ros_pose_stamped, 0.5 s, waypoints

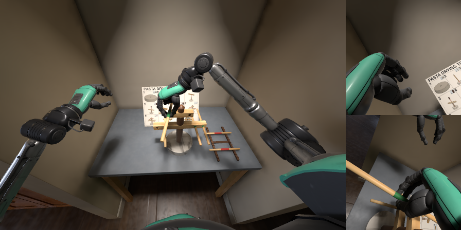R 430 -94 368, -3 1 -100, 38 92 0, 7, tips 15 35 124, 24 57 125, 6 58 125, -10 43 56, -22 42 50. L 547 134 402, 68 -39 -63, -61 19 -77, 20, tips 15 -30 125, 21 -64 125, 4 -64 125, -12 -65 122, -28 -67 109. Base. Head -15 40. Camera 93 -21 670, 72 -19 -67, -25 -97 1
right_pose: {position: {x: 0.4299, y: -0.0940, z: 0.3679}, orientation: {x: -0.194, y: -0.981, z: -0.003, w: 0.013}}
right_gripper: {position: 0.0071}
right_thumb: {thumb_x: 0.0152, thumb_y: 0.0353, thumb_z: 0.1241}
right_index: {index_x: 0.0239, index_y: 0.0572, index_z: 0.1252}
right_middle: {middle_x: 0.0062, middle_y: 0.0576, middle_z: 0.1252}
right_ring: {ring_x: -0.0098, ring_y: 0.0425, ring_z: 0.0559}
right_little: {little_x: -0.0220, little_y: 0.0420, little_z: 0.0505}
left_pose: {position: {x: 0.5474, y: 0.1343, z: 0.4017}, orientation: {x: -0.503, y: 0.748, z: -0.387, w: 0.192}}
left_gripper: {position: 0.0195}
left_thumb: {thumb_x: 0.0146, thumb_y: -0.0296, thumb_z: 0.1246}
left_index: {index_x: 0.0210, index_y: -0.0641, index_z: 0.1254}
left_middle: {middle_x: 0.0041, middle_y: -0.0641, middle_z: 0.1253}
left_ring: {ring_x: -0.0124, ring_y: -0.0648, ring_z: 0.1217}
left_little: {little_x: -0.0276, little_y: -0.0671, little_z: 0.1094}
base: {forward: 0.0000, left: 0.0000, turn_left: 0.000}
head: {pan: -0.256, tilt: 0.706}

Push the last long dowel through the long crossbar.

right_pose: {position: {x: 0.3589, y: -0.0168, z: 0.2037}, orientation: {x: -0.093, y: -0.991, z: 0.091, w: 0.011}}
right_gripper: {position: 0.0000}
right_thumb: {thumb_x: 0.0161, thumb_y: 0.0448, thumb_z: 0.1213}
right_index: {index_x: 0.0229, index_y: 0.0518, index_z: 0.1234}
right_middle: {middle_x: 0.0059, middle_y: 0.0530, middle_z: 0.1233}
right_ring: {ring_x: -0.0099, ring_y: 0.0427, ring_z: 0.0559}
right_little: {little_x: -0.0213, little_y: 0.0412, little_z: 0.0509}
left_pose: {position: {x: 0.5474, y: 0.1342, z: 0.4017}, orientation: {x: -0.503, y: 0.748, z: -0.387, w: 0.191}}
left_gripper: {position: 0.0198}
left_thumb: {thumb_x: 0.0147, thumb_y: -0.0288, thumb_z: 0.1249}
left_index: {index_x: 0.0209, index_y: -0.0647, index_z: 0.1258}
left_middle: {middle_x: 0.0041, middle_y: -0.0642, middle_z: 0.1254}
left_little: {little_x: -0.0275, little_y: -0.0676, little_z: 0.1094}
